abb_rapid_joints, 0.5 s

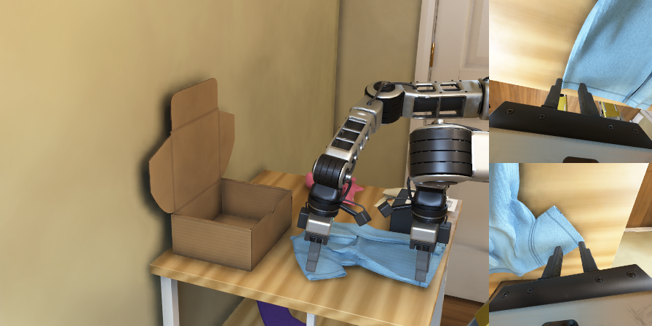R joints 89 3 -108 70 -93 71 -102, 506 22 32, 14 -2 -99, 16 99 0, 31. L joints 99 17 -119 124 82 -64 87, 281 41 30, 0 0 -100, -34 -94 0, 31. Torso joints 360. Base. Camera 557 1135 652, 8 -94 -34, -100 -8 0
T_ROB_R: MoveAbsJ [89.1,2.7,-108.0,69.5,-92.6,71.0,-102.4], vmax, fine, tool0;
T_ROB_R: g_MoveTo 31.4;
T_ROB_L: MoveAbsJ [98.9,17.0,-118.8,124.2,82.5,-63.8,87.1], vmax, fine, tool0;
T_ROB_L: g_MoveTo 31.1;
Set_torso [359.6];
Set_base [0.0,0.0,0.0];

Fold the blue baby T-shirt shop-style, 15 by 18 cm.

T_ROB_R: MoveAbsJ [86.9,1.4,-108.8,66.8,-93.5,69.6,-102.4], vmax, fine, tool0;
T_ROB_L: MoveAbsJ [96.5,16.1,-120.4,122.6,79.8,-62.8,87.5], vmax, fine, tool0;
T_ROB_L: g_MoveTo 28.1;
